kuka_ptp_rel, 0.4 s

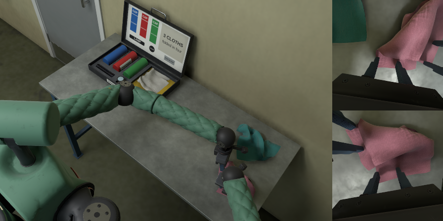R joints 80 82 -97 126 70 -66 38, 603 -448 23, 22 5 -97, 19 -98 0, 46. L joints 72 -5 -85 80 70 -83 8, 696 -370 23, 4 -17 -99, -97 -26 0, 46. Torso joints 668. Base. Camera -34 -569 1317, 49 37 -79, 64 -77 3

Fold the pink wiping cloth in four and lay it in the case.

R: PTP_REL {A1 -0.66, A2 -0.22, A3 -0.22, A4 -0.41, A5 -0.57, A6 0.69, A7 0.06}
L: PTP_REL {A1 -0.60, A2 0.13, A3 -0.28, A4 0.05, A5 -0.90, A6 0.82, A7 0.50}
